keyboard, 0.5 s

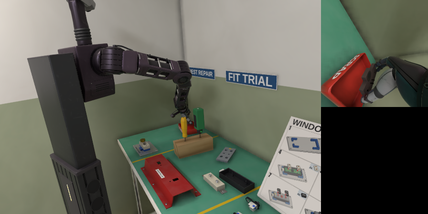R 124 478 1273, 46 88 12, -19 -3 98, 73, tips 12 -3 105, 20 84 105, 5 80 105, -8 36 47, -18 35 43. Base. Camera 549, -3 28 96, 99 11 0

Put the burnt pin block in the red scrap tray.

> d2 f1 x15
